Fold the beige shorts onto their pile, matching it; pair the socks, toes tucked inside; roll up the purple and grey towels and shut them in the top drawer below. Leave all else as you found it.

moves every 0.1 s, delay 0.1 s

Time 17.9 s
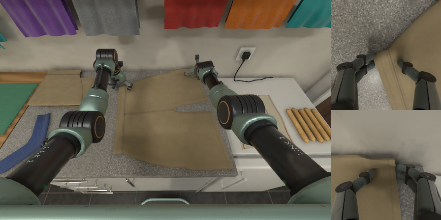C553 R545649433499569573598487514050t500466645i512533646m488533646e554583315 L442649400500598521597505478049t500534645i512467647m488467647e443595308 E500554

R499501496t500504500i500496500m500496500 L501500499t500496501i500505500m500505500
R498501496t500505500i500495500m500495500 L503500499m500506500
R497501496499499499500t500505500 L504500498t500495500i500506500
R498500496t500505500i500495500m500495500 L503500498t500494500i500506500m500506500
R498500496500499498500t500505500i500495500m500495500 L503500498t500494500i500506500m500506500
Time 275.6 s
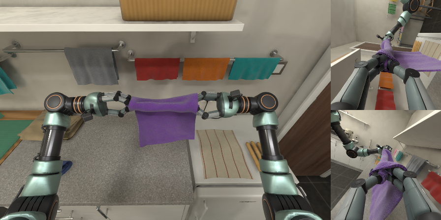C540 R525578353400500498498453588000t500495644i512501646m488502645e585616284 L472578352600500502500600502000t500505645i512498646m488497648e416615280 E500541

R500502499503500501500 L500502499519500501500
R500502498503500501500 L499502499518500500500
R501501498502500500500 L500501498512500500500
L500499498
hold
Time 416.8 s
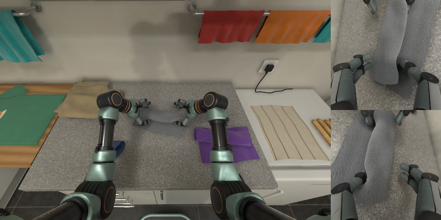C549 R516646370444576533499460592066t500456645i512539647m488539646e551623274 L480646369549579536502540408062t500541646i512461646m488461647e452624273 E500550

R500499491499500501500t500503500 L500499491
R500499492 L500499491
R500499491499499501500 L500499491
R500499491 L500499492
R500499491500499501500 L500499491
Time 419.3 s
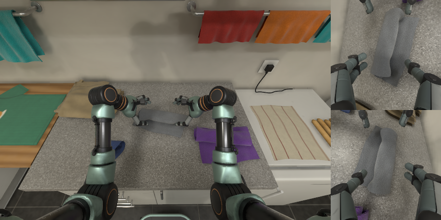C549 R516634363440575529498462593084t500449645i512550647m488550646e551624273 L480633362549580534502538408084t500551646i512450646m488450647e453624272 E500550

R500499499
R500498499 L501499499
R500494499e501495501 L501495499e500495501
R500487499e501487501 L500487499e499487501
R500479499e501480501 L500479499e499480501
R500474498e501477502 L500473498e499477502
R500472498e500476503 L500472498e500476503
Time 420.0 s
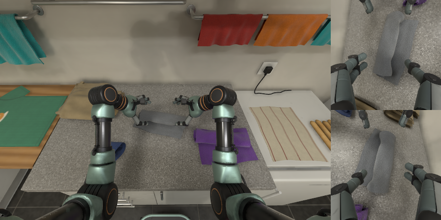C549 R516633363440575529498462593084t500449645i512550647m488550646e550622273 L480633362549580534502538408084t500551646i512450646m488450647e454622272 E500550

R500474499e500477502 L500474499e499477502
R500477500e501478502 L500477499e499478502
R500478500e501479501 L500478499e499478501
R500478499e501478501 L500478499e499478501
R500481499e501479499 L500481499e499478499
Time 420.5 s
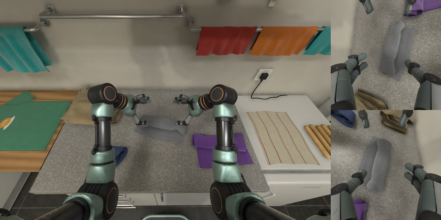C549 R516632363440575529498462593084t500449645i512550647m488550646e550622274 L480632362549580534502538408084t500551646i512450646m488450647e454622273 E500550

R500488498e501483498 L500488499e499483498
hold
hold
hold
hold
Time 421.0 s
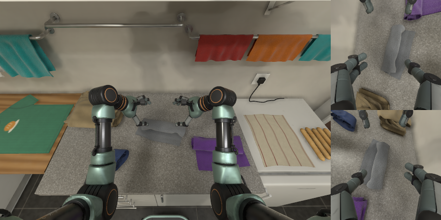C549 R516634363440575529498462593084t500449645i512550647m488550646e551624273 L480634362549580534502538408084t500551646i512450646m488450647e453624272 E500550

hold
B499497500
B497489500
B493478500
B489466500
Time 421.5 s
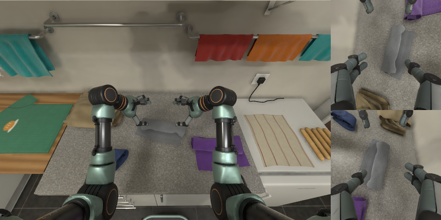C549 R517634362441575529498462593084t500449645i512550647m488550646e553624272 L480634362550580534502538407084t500551646i512450646m488450647e456624271 E500550

B486456500
B483446500
B481440500
B480438501
B479436501
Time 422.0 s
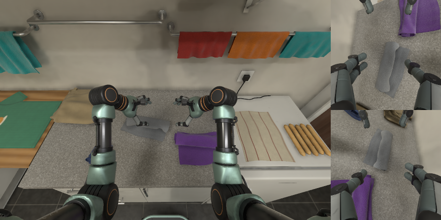C549 R516634362440575529498462593084t500449645i512550647m488550646e554624272 L480633362549580534502538408084t500551646i512450646m488450647e457624271 E500550

B480438500
B481439500
B482444500
B485452500
B488461500
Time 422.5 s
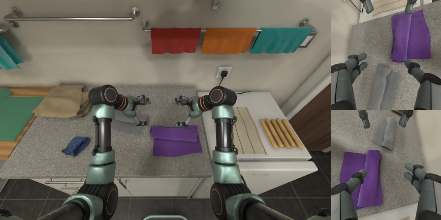C549 R516634363440575529498462593084t500449645i512550647m488550646e552624273 L479633362549580534502538408084t500551646i512450646m488450647e455624271 E500550

B492473501
B495485500
hold
hold
hold
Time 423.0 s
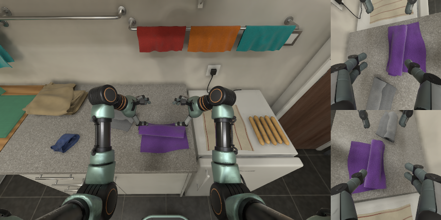C549 R516634363440575529498462593084t500449645i512550647m488550646e549624274 L479633363549580534502538408084t500551646i512450646m488450647e452624272 E500550

hold
hold
R504505499498500499500t500498500i500503500m500503500 L503505500498500501500t500502500i500498500m500498500
R504512501495500498500t500489500i500511500m500511500 L501512502495500501500
R505519503492501497500t500487500i500513500m500513500 L500520505492500502500
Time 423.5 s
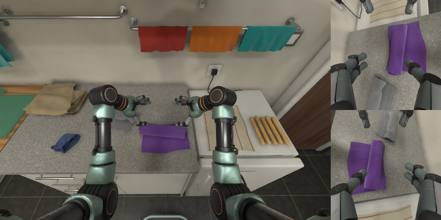C549 R516635363441576528498464593087t500447645i512552647m488552647e551623274 L480635363549581532501536407086t500552646i512449647m488449647e453623273 E500550

R506524504491501495500m500510500 L500525506490500502500
R507527504489501494500t500495500 L501527507489499502500
R507526503488501495500 L502526506489499503500
R507524503488502495500 L502524505488500503500
R506522502488502494500 L502522504488500503500
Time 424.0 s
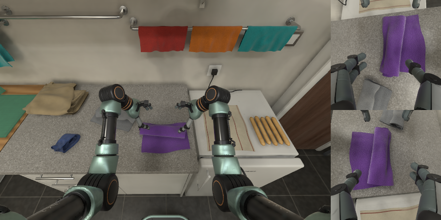C549 R520649365448584513497483598111t500435646i512563647m488563647e553620280 L481649366546588516501518402088t500553646i512448647m488448647e453619280 E500550

R504520502488501494500 L500520503487499503500
R502518501489501494500 L500519502488499503500
R501521500493501496500 L500522501493500502500
R500525499 L500525499
R500528498 L500528497
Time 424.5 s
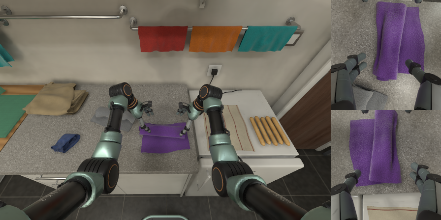C549 R522662365456590499499501600112t500435646i512563647m488563647e553616286 L481662367542591500501499400088t500553646i512448647m488448647e453615287 E500550

R500527498 L500527498500500500500
R500522499 L500522499
R500516499 L499515500
L499507499
R501501499
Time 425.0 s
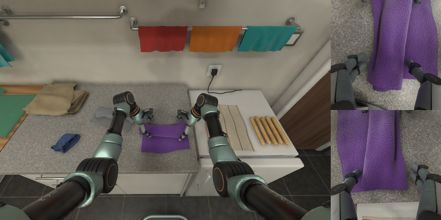C549 R522673365456590499499500600112t500435646i512563647m488563647e553617286 L480672367542591499501499400088t500553646i512448647m488448647e452615287 E500550

hold
R500499498
hold
hold
R499499499 L500499500
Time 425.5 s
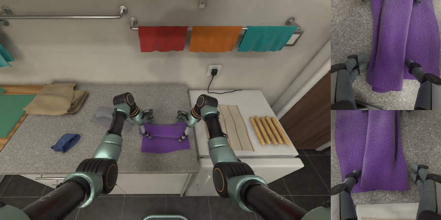C549 R522673365456590499499500600112t500435646i512563647m488563647e553617286 L480673367542591500501499400088t500553646i512448647m488448647e452615287 E500550

R498499499 L499499500
hold
hold
hold
Rt500510500i500492500m500492500 L500499498t500490500i500509500m500508500
R500499498t500513500i500489500m500488500 L500499496t500487500i500512500m500512500
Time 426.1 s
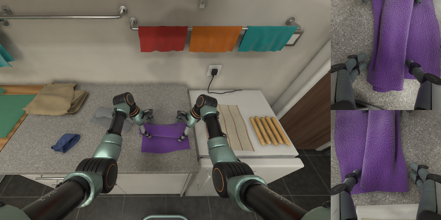C549 R521673365456590499499500600111t500435646i512563647m488563647e553617286 L480673367542591500501499400087t500553646i512448647m488448647e452615287 E500550

R500499497t500511500i500489500m500488500 L500499495i500512500m500512500
Rt500506500i500489500m500488500 L500499496i500505500m500505500
R500498497t500504500i500489500m500488500 L500499496t500506500i500501500m500501500
R500498497t500504500i500489500m500488500 L500499496t500492499i500513499m500513499
R500499497t500507500i500496500m500495500 L500499496t500478495i500522496m500522496
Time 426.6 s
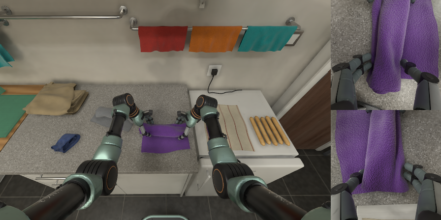C549 R521673365456590499499500600079t500449646i512545647m488544647e553617285 L480673365542591500501499400066t500544646i512460647m488460647e452616286 E500550

Rt500508500i500495500m500495500 L500498496t500468492i500527494m500527494
R500499497499500500500t500509500i500496500 L500499495i500521495m500521495
Rt500503500i500495500m500495500 L500499495t500491499i500512499m500512499
R500499497t500517497i500483497m500483497 Lt500502503i500504502m500504502
Rt500529493i500474494m500473494 Lt500504503i500501502m500501502
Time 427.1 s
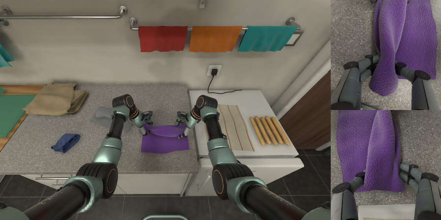C549 R521673364456590499499501600062t500458646i512538647m488537647e553618285 L480672364542591500501499400012t500516641i512487643m488487643e452617284 E500550

R500499497t500525494i500478495m500477495 Lt500503502i500500501
Rt500513497i500487498m500486498 Lt500502502i500500501m500500501
R500499497t500501501i500495501m500494501 Lt500502501i500500501m500500501
R500499497t500498502i500498502m500498502 Lt500502501i500500501m500500501
Rt500497502i500499502m500500502
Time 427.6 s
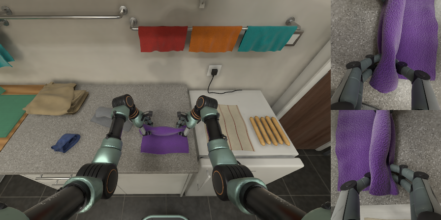C549 R521673363456590499499501600017t500480642i512516644m488514644e553618284 L480672364542591500501499400018t500521644i512486645m488485646e452617284 E500550

R500499497t500498502 Lt500501501i500500501
R500499498t500498501i500500501m500500501 L500500500
R500500499t500499501m500500501
Rt500499501
Rt500499501
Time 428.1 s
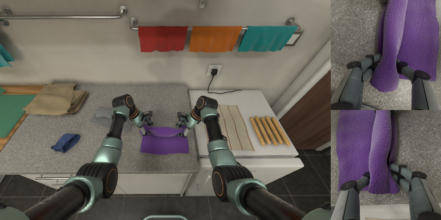C549 R521673363456590499499501600022t500477644i512516646m488515646e553618284 L480673364542591499501499400021t500523645i512485647m488486646e452617285 E500550

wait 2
R500499497t500498500i500502501m500502501 L500499498t500501500i500498500m500497501
R500499495t500492500i500511501m500512501 Lt500508501i500488501m500488502
R500499496t500485500i500521501m500522501 Lt500516501i500478501m500478501
Rt500485500i500522500m500523500 L501498499t500517500i500477500m500477500
R500498500501500500500m500519499 Li500484499
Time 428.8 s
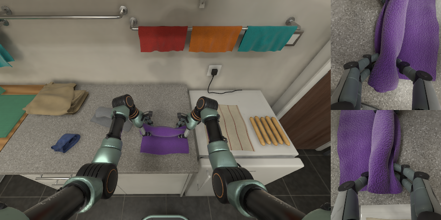C549 R522673362456590498499501600047t500465645i512530647m488528647e552619283 L480673364542591500501499400046t500534646i512471648m488471648e452617284 E500550

R500498500502500500500m500514499 L500498500501500500500
R500498500503500500500m500505500 L500498500503500500500
R500498499504500500500i500501500m500499500 L500498500504500500500
R500497498504500500500 L500497499505500500500
R500497498504500500500 L500497499505499500500
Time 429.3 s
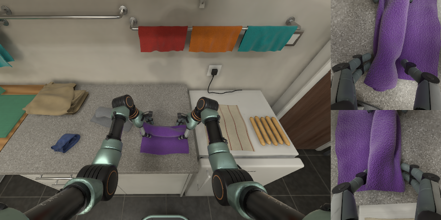C549 R522672362456590503499496600066t500458645i512541647m488542647e552620280 L480672364542591503501503400066t500542646i512459647m488459647e453618282 E500550

R500498499504500500500 L500498499504499500500
R500498499504500500500 L500498500503500500500
R500498500504500500500 L500498500503501500500
R500498500503500500500 L500497500503500500500
R500498498503500500500 L500497499503500500500
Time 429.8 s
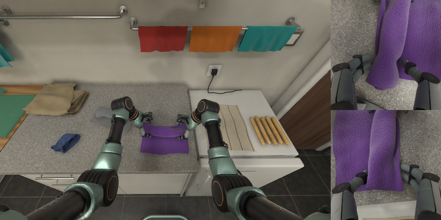C549 R522671362456589509499490599066t500458645i512541647m488541646e552622277 L480671365542590509501510400066t500542646i512459647m488459647e453620279 E500550

R500497498503500500500 L500497499504500500500
R500497497503500500500 L501498497504500500500
R500497496503500500500 L500498496503500500500
R500498496502500500500 L500498497502500500500
R500499498
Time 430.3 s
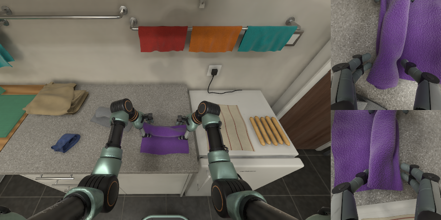C549 R522671362456589513499485599066t500458645i512541647m488541646e551623274 L480670365542590514501515401066t500542646i512459647m488459647e454622276 E500550

hold
hold
hold
hold
R500494499 L500495499
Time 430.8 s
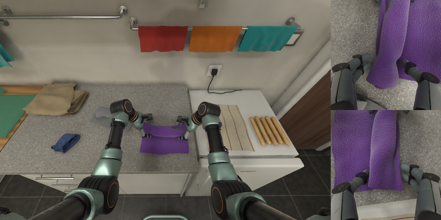C549 R522671362456589513499484599066t500458645i512541647m488541646e551623274 L480670364542590515501516401066t500542646i512459647m488459647e454622276 E500550

R500489499 L500490499
R500484500 L500484500
R500481499 L500481498
R500483494499500502500 L500483492499500499500
R500488489498500504500 L500487486498500497500
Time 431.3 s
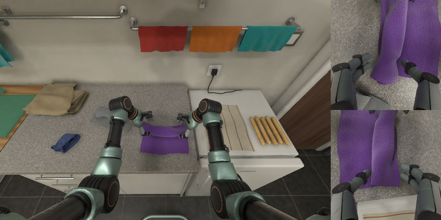C549 R522664362456589514499484599066t500458645i512541647m488541646e551623274 L480664364542590515501516401066t500542646i512459647m488459647e454622276 E500550

R500492485 L499491481497501497500
R499493484499499503500 L500493480498501498500
R499495483499499503500 L500495479498500498500
R500495484498499502500 L500495480
R500497487 L500497484499500499500
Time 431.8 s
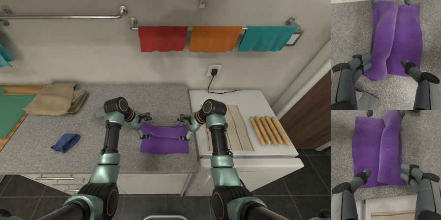C549 R521661354451586511499487599066t500458645i512541647m488541646e552625269 L480660355546588511502512401066t500542646i512459647m488459647e454625269 E500550

R499497491499500501500 L500498489
L500498494
R500499498 L500499497
hold
hold
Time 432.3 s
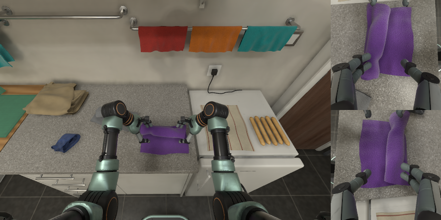C549 R521660351450586510499488599066t500458645i512541647m488541646e552626268 L480660351546588511502512401066t500542646i512459647m488459647e454626267 E500550

R500500495500500501500t500504500i500496500m500496500 L500500494t500496500i500504500m500504500
R500501489t500512500i500488500m500488500 L499501489t500488500i500512500m500512500
R501502483500500501500t500512500i500488500m500488500 L499502483t500488500i500512500
R501503480500499501500t500501500i500499500m500499500 L500503480t500499500i500501500m500501500
R501504479500499501500t500509498i500493499m500493499 L500504479t500491498i500507498m500508498
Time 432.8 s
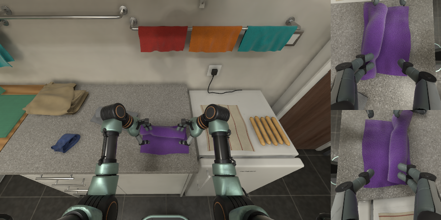C549 R522661347449585509499488599045t500469645i512531647m488531647e552628262 L480661346546588511502512401046t500532646i512469647m488469647e455628261 E500550

R501505479500500501500t500504500i500496500m500496500 L500505480t500496500i500504500m500504500
R500507479500500501500t500509499i500492499m500493499 L499507480t500490498i500507499m500508499
R500509481500500501500t500519494i500484496m500484496 L499509481t500480494i500516496m500516496
R500513487t500499500i500500501m500499500 L499513487t500501500i500500501m500500501
R500517494t500493502i500504501 L500517494t500507502m500495501
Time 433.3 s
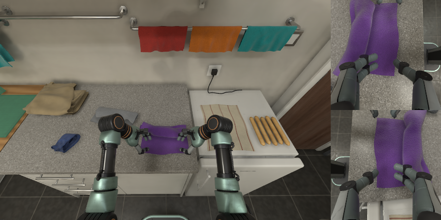C549 R522665337447584509499488599020t500483642i512520645m488520644e552630253 L480665337546588511502512401019t500517642i512480644m488481645e456629252 E500550

R500516499500500499500m500507502 L500516498i500493502m500492502
R500511500 L500510500
L500505500
R500501498
hold
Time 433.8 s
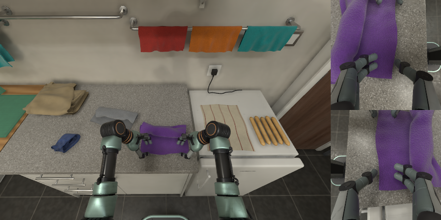C549 R522671336448585509499488599037t500472645i512527646m488526646e553630252 L480671336546588511501512401037t500528645i512474647m488473647e455630251 E500550

hold
R500501499 L500500498
R500503499500500499500 L500502498
R500504498 L500505498
R500505497 L500506498
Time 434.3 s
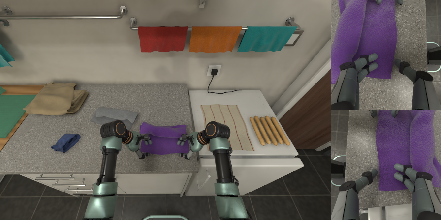C549 R522672336449585509499488599037t500472645i512527646m488526646e552630251 L480672336546588511501512401037t500528645i512473647m488473647e455630251 E500550

R500504497 L500505498
R500503498 L500502498
L500501498
hold
hold
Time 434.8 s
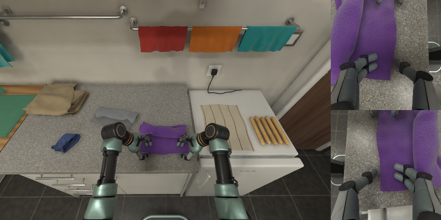C549 R522673336449585510499488599037t500473645i512527646m488527646e552630251 L480674336546588511501512401037t500527645i512473647m488473647e455630250 E500550

R500501501501500500500t500504500i500495500m500496500 L500500501t500496500i500505500m500505500
R500501502 L500500502501500500500
R500501502502500500500t500505500m500496500 L500500502502500500500t500496500i500505500m500505500
R500501502502500500500t500504500i500495500m500496500 L500500502502500500500t500496500i500505500m500505500
R500501502503500500500t500504500m500496500 L500500502502500500500t500496500i500505500m500505500
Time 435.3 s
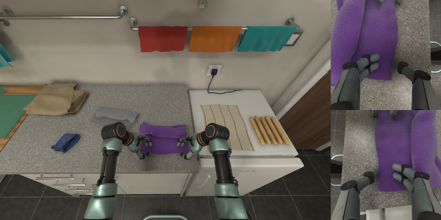C549 R522673337448585511499486599028t500477645i512521646m488523646e552630251 L480674337546588513501514401028t500523645i512479647m488477647e455630250 E500550

R500501503503500500500t500504500i500496500 L500500502503500500500t500496500i500505500m500505500
R500501503504500500500t500504500i500495500m500496500 L500500502503500500500t500496500i500505500m500505500
R500501502504500500500t500504500 L500500503504500500500t500496500i500505500m500505500
R500501502505500500500t500504500i500495500m500497500 L500500503505500500500t500496501i500505500m500505500
R500501502506500500500t500504501i500495500m500497501 L500500502505500500500t500496500i500505500m500505500
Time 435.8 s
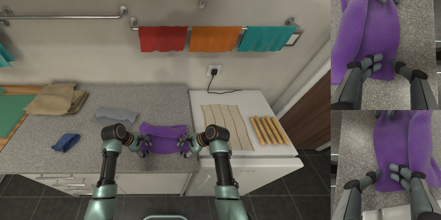C549 R522673339448584517499479598016t500483645i512515646m488517646e552630250 L480674339546587518501520402014t500517645i512486647m488484647e455630249 E500550

R500501503t500503501i500495500m500497501 L500500502504500500500t500496500i500505500m500505500
R500501503t500504500i500495500m500496500 L500500502503500500500t500495500i500505500m500505500
R500501503t500505500i500495500m500495500 L500500502i500505500m500505500
Ri500495500m500496500 Lt500496500i500505500m500505500
R500500500t500504500i500495500m500496500 Lt500495500i500505500m500505500
